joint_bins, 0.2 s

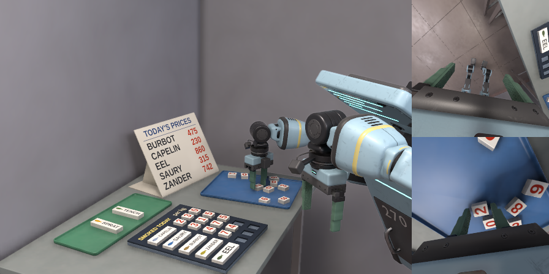R joints -45 62 78 104 83 -94 -124, 235 -660 25, 0 0 -100, -94 -35 0, 46. L joints 146 23 -89 101 -63 97 -100, 428 62 249, 0 0 -100, 0 -100 0, 110. Torso joints 388. Base. Camera 1025 956 741, -32 -90 -28, -94 33 0

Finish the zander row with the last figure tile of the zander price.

128 128 128 128 128 128 128 63 128 128 128 128 128 128 128 255 128 128 128 128
